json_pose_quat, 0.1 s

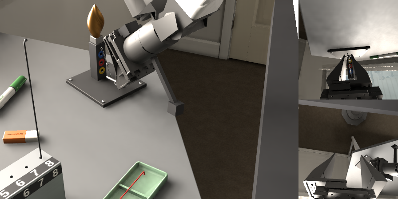R 310 -107 188, 3 2 -100, 1 100 2, 75. L 444 80 28, 64 -37 -68, 50 86 0, 18. Camera 200 814 518, 21 -80 -56, -96 -26 2
{"right": {"position": [0.310, -0.107, 0.188], "rotation": [0.014, 0.004, 1.000, 0.011], "gripper": 0.075}, "left": {"position": [0.444, 0.080, 0.028], "rotation": [0.389, 0.238, 0.884, -0.105], "gripper": 0.018}}

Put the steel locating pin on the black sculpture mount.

{"left": {"position": [0.444, 0.080, 0.022], "rotation": [0.383, 0.239, 0.886, -0.105], "gripper": 0.014}}
